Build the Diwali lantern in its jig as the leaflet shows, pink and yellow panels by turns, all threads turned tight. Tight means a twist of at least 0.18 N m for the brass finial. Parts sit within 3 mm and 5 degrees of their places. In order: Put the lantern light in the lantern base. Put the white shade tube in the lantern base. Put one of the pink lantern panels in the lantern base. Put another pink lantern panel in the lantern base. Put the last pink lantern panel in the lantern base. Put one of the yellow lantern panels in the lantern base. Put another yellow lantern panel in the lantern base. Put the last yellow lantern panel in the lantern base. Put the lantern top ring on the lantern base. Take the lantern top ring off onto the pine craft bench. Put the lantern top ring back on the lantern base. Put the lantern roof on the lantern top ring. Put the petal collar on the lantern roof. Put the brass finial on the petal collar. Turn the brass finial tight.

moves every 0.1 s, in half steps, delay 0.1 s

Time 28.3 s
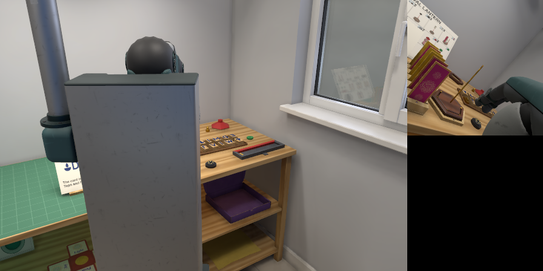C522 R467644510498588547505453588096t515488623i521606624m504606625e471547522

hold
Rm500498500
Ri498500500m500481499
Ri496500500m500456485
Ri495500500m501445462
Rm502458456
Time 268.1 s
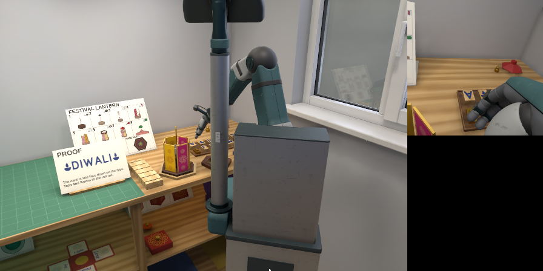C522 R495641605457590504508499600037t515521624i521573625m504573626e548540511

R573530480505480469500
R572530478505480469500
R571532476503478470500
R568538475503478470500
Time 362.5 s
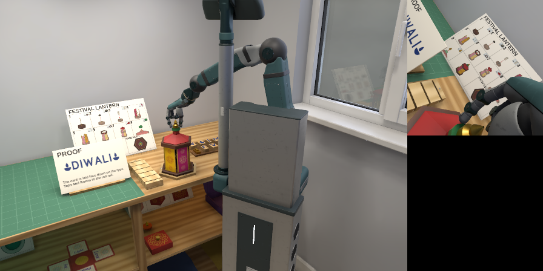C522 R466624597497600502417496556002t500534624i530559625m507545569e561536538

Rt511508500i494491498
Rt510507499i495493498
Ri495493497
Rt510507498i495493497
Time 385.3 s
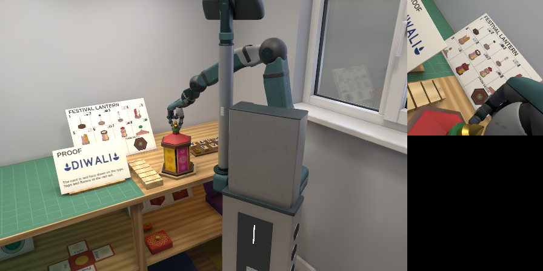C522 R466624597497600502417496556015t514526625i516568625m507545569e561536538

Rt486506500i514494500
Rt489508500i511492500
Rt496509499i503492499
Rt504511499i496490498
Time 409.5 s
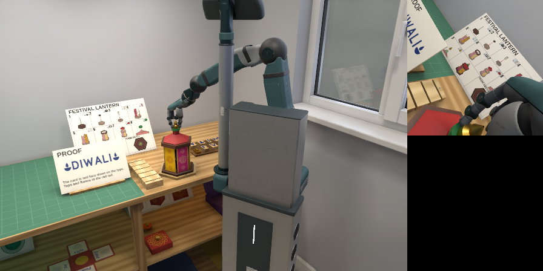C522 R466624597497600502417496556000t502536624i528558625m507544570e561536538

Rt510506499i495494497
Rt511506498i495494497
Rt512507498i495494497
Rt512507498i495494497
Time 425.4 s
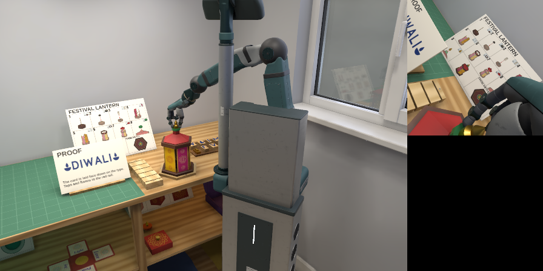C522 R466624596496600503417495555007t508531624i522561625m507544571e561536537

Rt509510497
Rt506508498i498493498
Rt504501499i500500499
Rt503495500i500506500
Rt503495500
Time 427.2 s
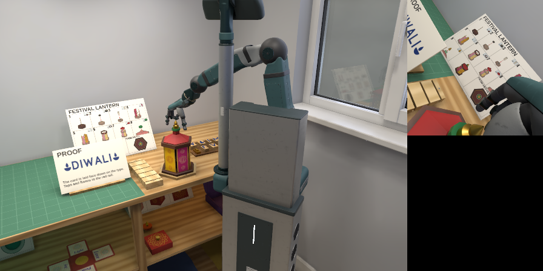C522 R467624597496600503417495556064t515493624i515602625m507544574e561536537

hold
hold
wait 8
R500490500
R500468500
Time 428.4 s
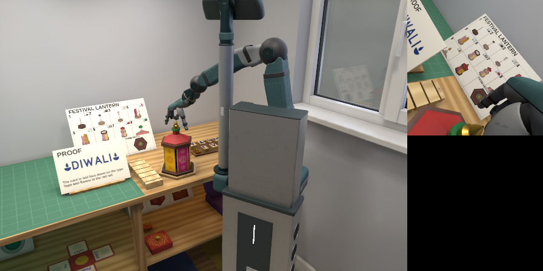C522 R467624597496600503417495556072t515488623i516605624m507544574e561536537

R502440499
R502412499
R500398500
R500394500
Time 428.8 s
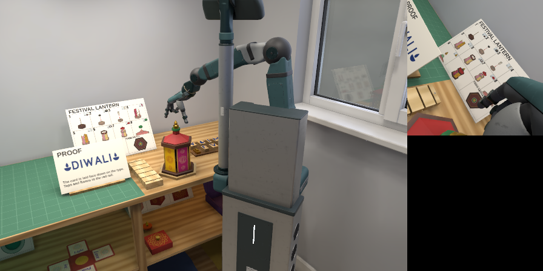C522 R467613597496600503417495556072t515488623i516605624m507544574e565535535

R500402500
R500422500
R500448500
R500476500
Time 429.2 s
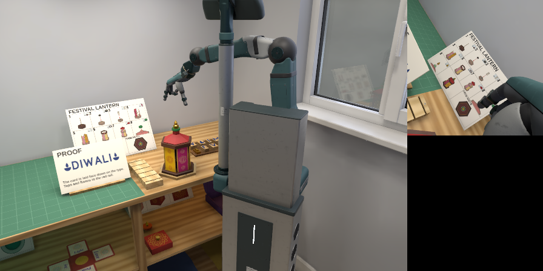C522 R467593597496600503417495556072t515488623i516605624m507544574e568535533

R500492500
hold
hold
hold
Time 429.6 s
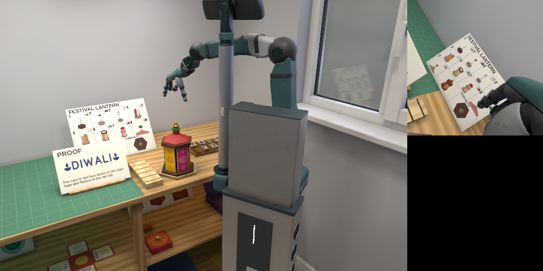C522 R467590597496600503417495556072t515488623i516605624m507544574e568535533

hold
hold
hold
hold
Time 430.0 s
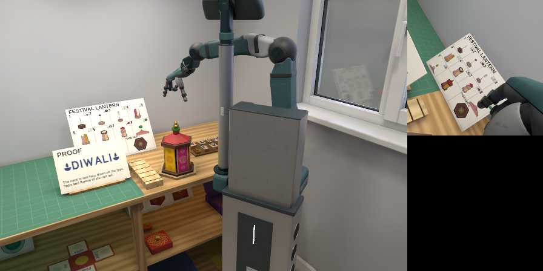C522 R467590597496600503417495556072t515488623i516605624m507544574e568535533

hold
hold
hold
hold
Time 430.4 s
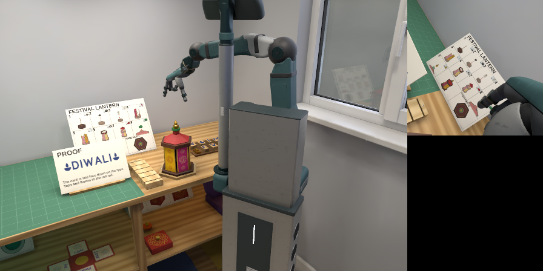C522 R467590597496600503417495556072t515488623i516605624m507544574e568535533

done
